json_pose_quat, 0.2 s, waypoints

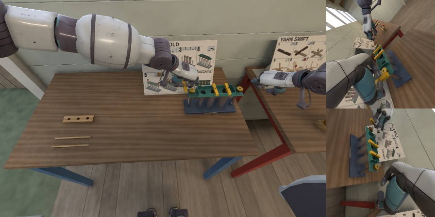R 557 -517 174, 34 -33 -88, 71 71 0, 8, tips 24 38 133, 26 78 135, 9 54 93. L 607 -137 168, 28 -1 -96, -5 100 -3, 1, tips 24 -43 132, 27 -73 135, 9 -56 79. Base. Head -3 55. Camera 105 -4 694, 57 -3 -82, -5 -100 0
{"right": {"position": [0.557, -0.517, 0.174], "rotation": [0.226, 0.370, 0.896, -0.093], "gripper": 0.008, "thumb": [0.024, 0.038, 0.133], "index": [0.026, 0.078, 0.135], "middle": [0.009, 0.054, 0.093]}, "left": {"position": [0.607, -0.137, 0.168], "rotation": [0.143, -0.028, 0.989, -0.012], "gripper": 0.001, "thumb": [0.024, -0.043, 0.132], "index": [0.027, -0.073, 0.135], "middle": [0.009, -0.056, 0.079]}, "base": [0.000, 0.000, 0.000], "head": [-0.053, 0.961]}

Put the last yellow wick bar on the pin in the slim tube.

{"right": {"rotation": [0.226, 0.370, 0.896, -0.092], "middle": [0.009, 0.054, 0.092]}, "left": {"position": [0.600, -0.188, 0.184], "rotation": [0.143, -0.016, 0.989, -0.018], "gripper": 0.000, "thumb": [0.025, -0.048, 0.130], "index": [0.028, -0.068, 0.132]}, "head": [-0.053, 0.960]}
